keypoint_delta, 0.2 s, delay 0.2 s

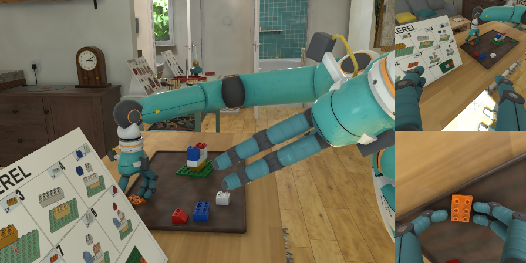R -168 418 832, 0 100 1, 51 -1 86, 42, tips 0 -30 129, 12 29 130, -12 29 130. L 85 142 397, -56 58 60, 74 2 67, 126, tips 0 75 145, 12 -74 147, -12 -74 147. Base. Camera 423, -1 27 96, 100 3 0

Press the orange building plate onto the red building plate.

R500503500505499509496499492t500505500i500495500m500495500 L500500500
